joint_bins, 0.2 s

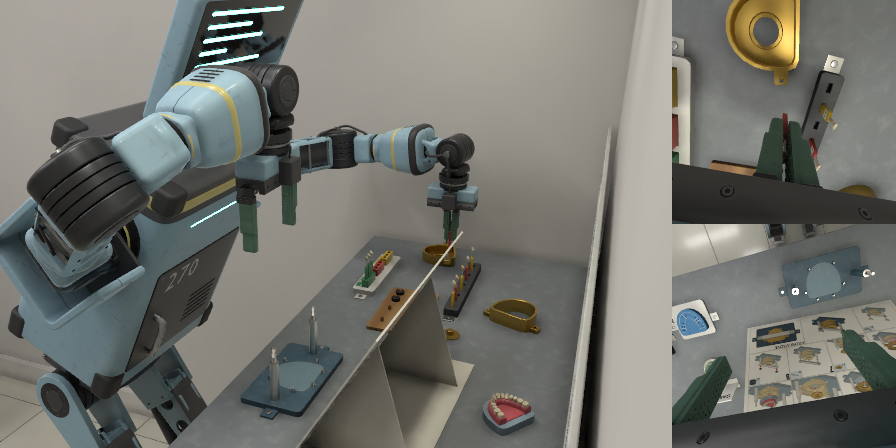R joints 152 37 -85 116 -51 100 -96, 339 -135 334, 0 0 -100, 0 100 0, 110. L joints 96 78 -64 91 -95 97 103, 459 540 105, 1 1 -100, 100 2 1, 5. Torso joints 423. Base. Camera 795 -964 693, -36 86 -35, 92 39 0

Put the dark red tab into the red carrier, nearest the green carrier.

128 128 128 128 128 128 128 255 120 151 129 172 138 121 151 0 128 128 128 128
